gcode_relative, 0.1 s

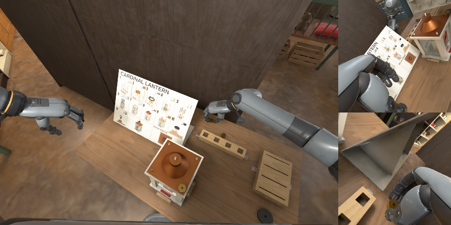R 573 -206 950, 2 -1 -100, 37 93 0, 16, tips 17 30 123, 25 64 125, 6 62 124, -13 42 57. L 385 329 1168, -1 1 -100, -50 87 1, 45, tips 17 -16 123, 26 -77 125, 6 -77 125, -13 -40 66. Base. Head 1 53. Camera 124 1 1600, 60 1 -80, 2 -100 0

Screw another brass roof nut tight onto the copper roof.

T1 G91 G1 X-19.7 Y-4.9 Z13.5 A-0.2 B0.1 C6.6 S1.4
